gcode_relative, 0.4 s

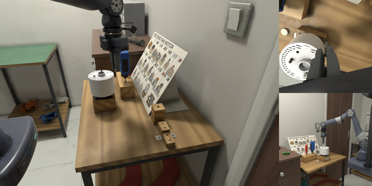R 496 210 204, 1 -1 -100, 56 -83 1, 8. Base. Camera 435 -463 468, 20 85 -50, 97 -23 -1

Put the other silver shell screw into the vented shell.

G91 G1 X-27.0 Y47.9 Z-9.7 A0.0 B0.3 C-4.2 S0.0
